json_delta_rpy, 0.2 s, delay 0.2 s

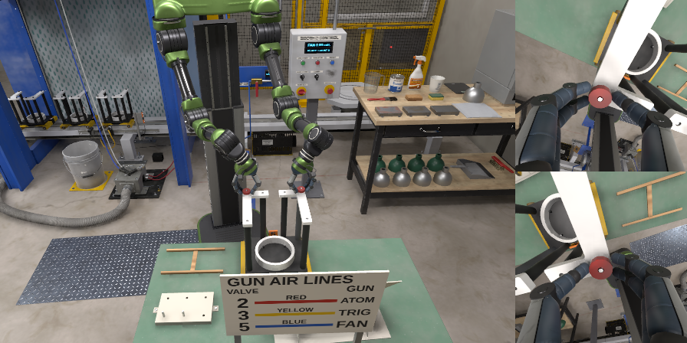R 657 -5 341, 0 -2 -100, -37 -93 2, 30, tips 0 -24 145, 12 22 146, -12 23 147. L 700 217 342, -1 1 -100, 13 -99 -1, 29, tips 0 24 145, 12 -23 146, -12 -23 146. Base. Camera 1797 -202 1221, -81 17 -56, 22 98 -2

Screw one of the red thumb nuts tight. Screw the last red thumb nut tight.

{"right": {"position": {"x": -0.8, "y": -0.3, "z": -0.1}, "rotation": {"roll": 0.2, "pitch": 0.0, "yaw": 22.8}}, "left": {"position": {"x": 0.0, "y": 0.8, "z": 0.8}, "rotation": {"roll": -0.1, "pitch": 0.0, "yaw": 22.5}, "grip": 0.25, "thumb": {"thumb_x": 0.0, "thumb_y": 1.3, "thumb_z": 0.2}, "index": {"index_x": 0.0, "index_y": -0.9, "index_z": 0.1}, "middle": {"middle_x": 0.0, "middle_y": -1.0, "middle_z": 0.1}}}
